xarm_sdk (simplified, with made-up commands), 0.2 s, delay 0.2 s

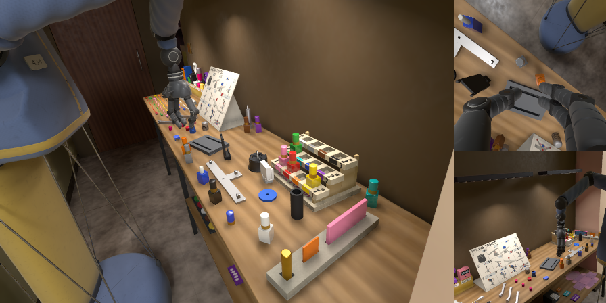R 543 105 971, 1 -1 -100, -76 65 -1, 31, tips 0 -28 176, 15 26 178, -15 26 178. Base. Camera 639 -932 1323, 5 89 -45, 98 -12 -13
arm.set_servo_cartesian([542.6, 105.1, 971.4, -179.1, -0.2, -130.2])
arm.set_gripper_position(172)
arm.move_thumb(0.0, -27.5, 176.5)
arm.move_index(15.2, 25.8, 177.9)
arm.move_middle(-15.2, 26.0, 178.1)
base.move(0.0, 0.0, 0.0)

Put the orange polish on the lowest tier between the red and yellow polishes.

arm.set_servo_cartesian([520.0, 122.0, 930.1, -179.8, -0.6, -128.9])
arm.set_gripper_position(173)
arm.move_thumb(0.0, -27.6, 176.5)
arm.move_index(15.2, 25.7, 178.0)
arm.move_middle(-15.2, 25.9, 178.1)
